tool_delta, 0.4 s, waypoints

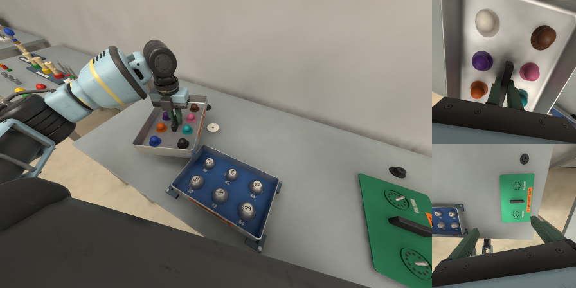R 461 138 106, 0 100 0, 97 0 -25, 110. L -145 358 402, -1 100 -1, 99 0 -11, 14. Base. Camera 1289, 0 78 63, 100 0 0

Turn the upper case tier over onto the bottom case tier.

R500500500 L441561499500500571486
